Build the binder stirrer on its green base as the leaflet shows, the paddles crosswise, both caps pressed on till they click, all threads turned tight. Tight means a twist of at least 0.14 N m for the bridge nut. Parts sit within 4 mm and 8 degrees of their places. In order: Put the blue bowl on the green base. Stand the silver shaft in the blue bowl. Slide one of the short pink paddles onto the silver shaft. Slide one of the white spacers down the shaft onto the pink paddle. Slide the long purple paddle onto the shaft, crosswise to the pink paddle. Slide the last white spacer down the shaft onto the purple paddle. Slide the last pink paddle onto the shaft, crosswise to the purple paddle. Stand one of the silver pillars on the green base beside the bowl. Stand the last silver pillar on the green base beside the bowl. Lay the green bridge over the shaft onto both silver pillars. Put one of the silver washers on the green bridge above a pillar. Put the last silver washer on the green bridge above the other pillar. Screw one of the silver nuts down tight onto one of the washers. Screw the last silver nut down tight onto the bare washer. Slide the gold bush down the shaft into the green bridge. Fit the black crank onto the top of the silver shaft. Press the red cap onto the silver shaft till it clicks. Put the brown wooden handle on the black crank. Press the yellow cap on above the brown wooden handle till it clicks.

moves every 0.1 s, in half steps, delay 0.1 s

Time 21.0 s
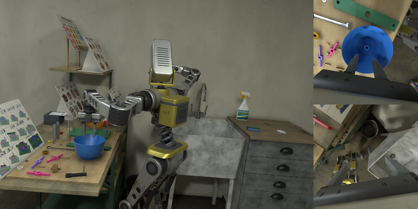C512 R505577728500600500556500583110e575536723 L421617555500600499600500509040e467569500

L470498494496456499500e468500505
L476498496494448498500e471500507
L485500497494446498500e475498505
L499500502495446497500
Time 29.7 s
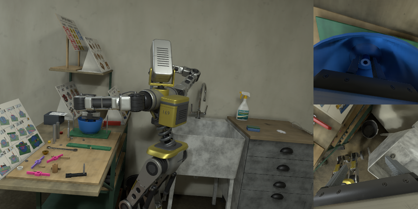C512 R505577728500600500556500583110e575536723 L400639644500599490600500504034e404577578

L491412484
L484402470503500499500
L474404453504502501497
L462416435504502501500
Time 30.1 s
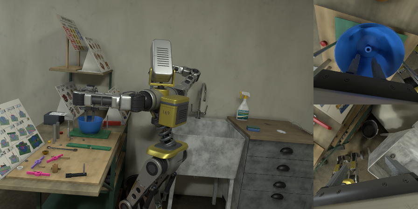C512 R505577728500600500556500583110e575536723 L398621641500600491600500504034e404569574

L456432423506502499500
L450452414506502499500
L444468408506502499497
L446488409506502499500
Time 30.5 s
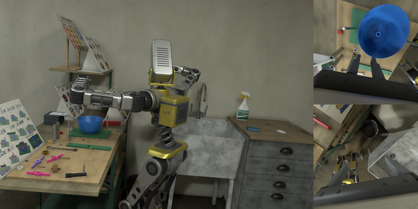C512 R505577728500600500556500583110e575536723 L389606625500600495600500502031e406564559

L452502418504502501500
L466514440504502501500
L479518464
L490514483
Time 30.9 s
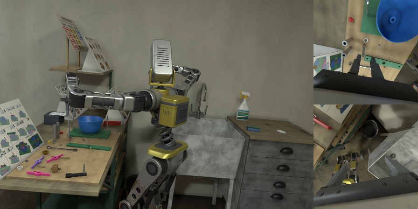C512 R505577728500600500556500583110e575536723 L378605608500600500600500500028e410566545

hold
hold
hold
hold
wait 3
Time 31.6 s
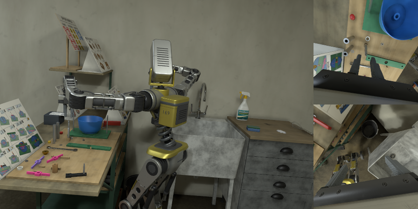C512 R505577728500600500556500583110e575536723 L377607606500600500600500500028e410566544

hold
L502516501
L502534504500498500500
L502554501e503512492
L500566500e503514492
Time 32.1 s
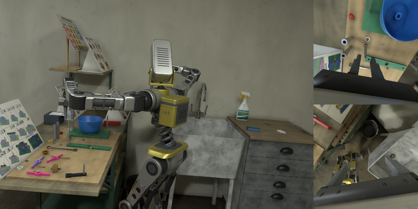C512 R505577728500600500556500583110e575536723 L377612607500600500600500501028e410567544

L500570500e503514492
L500566500e502518497
L500550500
L500532500
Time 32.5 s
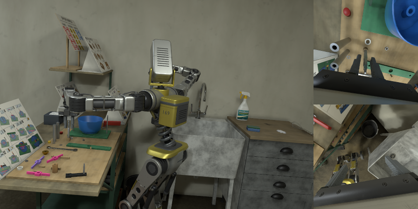C512 R505577728500600500556500583110e575536723 L377626607500600500600500501028e411571543

L500516500502500501500
hold
hold
hold
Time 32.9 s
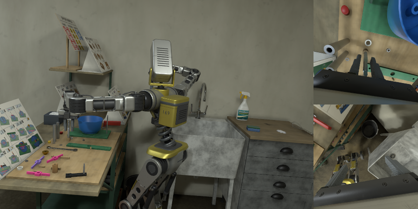C512 R505577728500600500556500583110e575536723 L377629607500600500600500501028e411572543

L500500500500500500472
hold
hold
hold
hold
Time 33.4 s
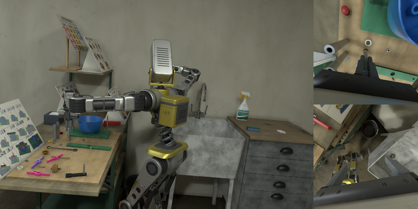C512 R505577728500600500556500583110e575536723 L377629607500600500600500501009e411572543

hold
L500480500
L502456501
L506426509
L511408520
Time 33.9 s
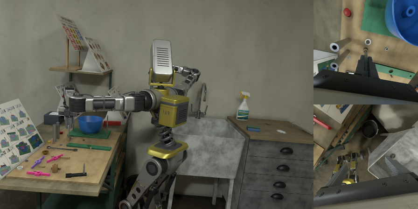C512 R505577728500600500556500583110e575536723 L378623607500600500600500501009e411571542

L523402540
L536408561
L546426578498498499500
L553450590
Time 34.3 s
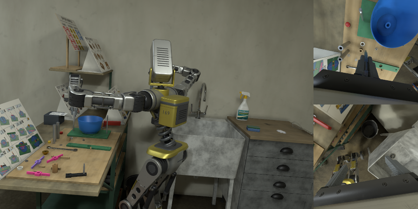C512 R505577728500600500556500583110e575536723 L384603617500600500600500501009e408565549

L558482596500498500500
L558512596e487494576
L548546579500498500500e491510559
L533570554e494522540
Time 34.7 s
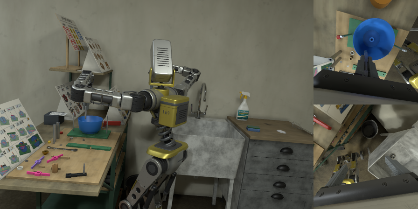C512 R505577728500600500556500583110e575536723 L396601637500600500600500503009e405562565

L517568529
L505550511
L501524503
L501508498
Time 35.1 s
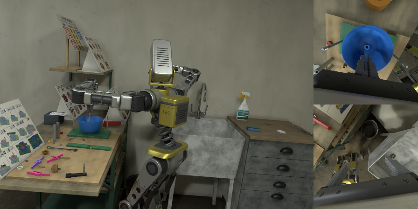C512 R505577728500600500556500583110e575536723 L399614642500600499600500504009e404566571

hold
L500500500
hold
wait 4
L503506509
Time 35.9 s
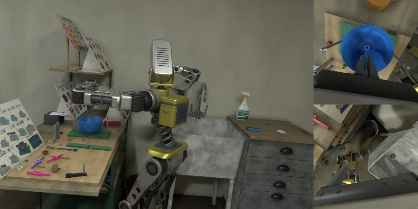C512 R505577728500600500556500583110e575536723 L399614642500600500600500503009e404567571

L506512516
L504518512
L501520506
hold
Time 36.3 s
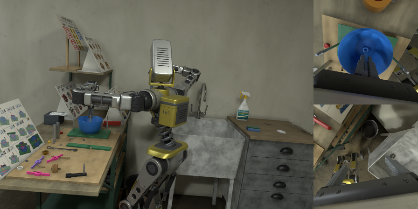C512 R505577728500600500556500583110e575536723 L400617645500600500600500503009e404568573

L500504500
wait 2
L500506500
L500512500
L500516500
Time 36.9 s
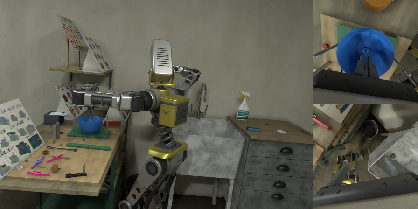C512 R505577728500600500556500583110e575536723 L400619645500600500600500503009e404569573

L498514499
L498510499
hold
L500500500
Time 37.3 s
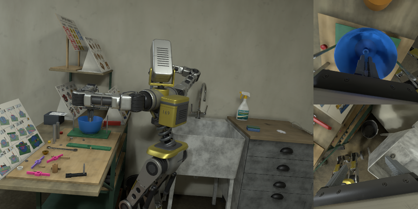C512 R505577728500600500556500583110e575536723 L400622645500600500600500503009e404570573

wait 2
L500506500
L500514500
L500516500
L500512500
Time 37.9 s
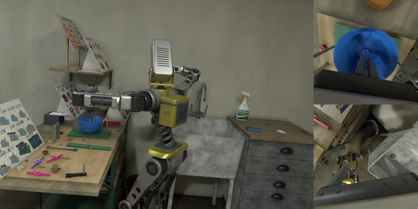C512 R505577728500600500556500583110e575536723 L400623645500600500600500503009e404571573

hold
hold
L500502500500500500513
hold
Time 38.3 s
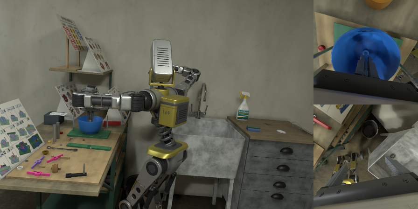C512 R505577728500600500556500583110e575536723 L400625645500600500600500503009e404572573

hold
hold
hold
hold
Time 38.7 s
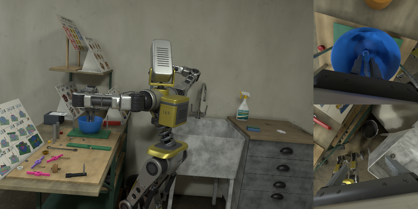C512 R505577728500600500556500583110e575536723 L400625645500600500600500503022e404572573

L500480500
L500456500
L500432500
L501420498
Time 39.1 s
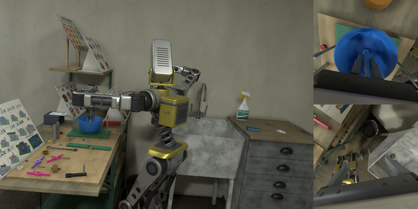C512 R505577728500600500556500583110e575536723 L400621645500600500600500503022e404570573

L501420496500498500500
L499432484500494500500
L497458452500486500500
L497484420500478500500
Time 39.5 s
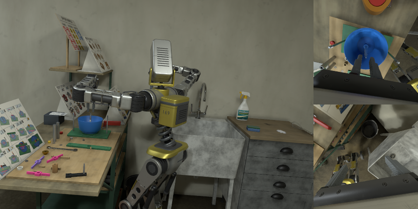C512 R505577728500600500556500583110e575536723 L400604643500600500600500505022e404563572

L497500396500470500500
L496508383500466500497
L495512377498464499500e538504385
L495516377498464499500
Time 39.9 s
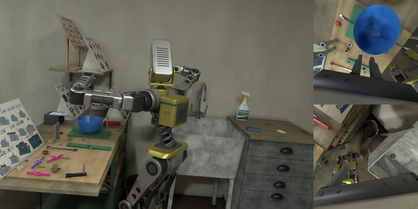C512 R505577728500600500556500583110e575536723 L399603622499600500597501526019e407564552

L495518380500464500500
L495520380498466499500
L495518380498466499500
L495520380498466499500
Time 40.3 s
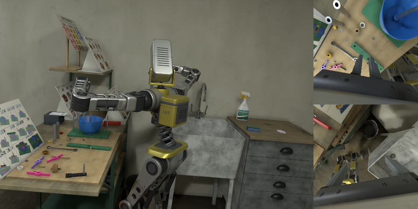C512 R505577728500600500556500583110e575536723 L397607596499600500586500550019e419566529

L495522380500464500500
L495522380500464500500
L495524380500466500500
L494524382498466499497e578506457
